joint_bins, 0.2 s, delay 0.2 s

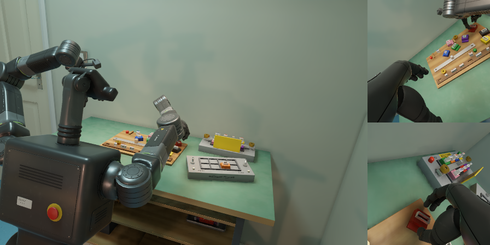R joints 118 2 -106 35 73 -94 93, 739 -153 58, 0 0 -100, 46 -89 -1, 41, tips 15 19 124, 24 75 126, 7 75 126, -10 40 66, -21 39 60. L joints 155 40 -78 113 107 -105 76, 386 126 302, 0 0 -100, -100 0 0, 96, tips 15 12 123, 21 -106 124, 4 -106 125, -13 -107 122, -28 -104 102. Torso joints 118. Base. Camera -458 -499 598, 91 25 -34, 29 -95 9

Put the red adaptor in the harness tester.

128 129 128 130 128 128 129 107 128 128 128 128 128 128 128 128 128 128 128 128 128 128 128 128 128 128 128 128 128 128 255 128 128 128 128 128 128 128 128 128 128 128 128 128 128 128 128 128 128 128
